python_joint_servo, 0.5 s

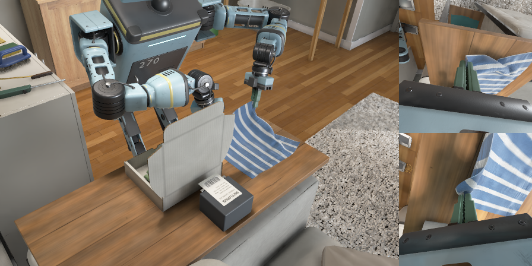R joints 116 23 -92 109 74 -74 139, 476 -2 65, 17 23 -96, 75 60 28, 2. L joints 113 65 -89 126 81 -69 -26, 450 232 70, 18 -25 -95, 98 5 17, 2. Torso joints 342. Base. Camera 1263 -703 866, -61 49 -62, 61 79 3
right.servo_j([2.020, 0.400, -1.611, 1.906, 1.289, -1.284, 2.424])
right.gripper.move(0.002)
left.servo_j([1.965, 1.130, -1.546, 2.207, 1.406, -1.207, -0.457])
left.gripper.move(0.002)
torso.move(0.342)
base.move(0.000, 0.000, 0.000)

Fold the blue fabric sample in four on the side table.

right.servo_j([1.967, 0.433, -1.622, 1.983, 1.287, -1.255, 2.378])
right.gripper.move(0.028)
left.servo_j([1.913, 1.158, -1.566, 2.276, 1.392, -1.207, -0.413])
left.gripper.move(0.029)
